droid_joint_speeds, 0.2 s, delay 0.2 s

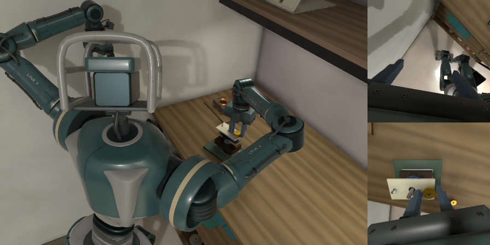R joints 101 20 -103 78 -78 83 -127, 528 -81 139, 0 0 -100, 5 -100 0, 34. L joints 21 131 3 111 135 -98 18, 282 389 373, 0 0 -100, 0 -100 0, 110. Torso joints 372. Base. Camera -349 -486 930, 62 48 -62, 61 -79 1

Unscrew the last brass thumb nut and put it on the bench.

[0.05, -0.02, -0.08, 0.00, 0.06, -0.04, 2.05, 0.69, 0.00, 0.00, 0.00, 0.00, 0.00, 0.00, 0.00, 0.00, 0.000, 0.000, 0.000, 0.00]
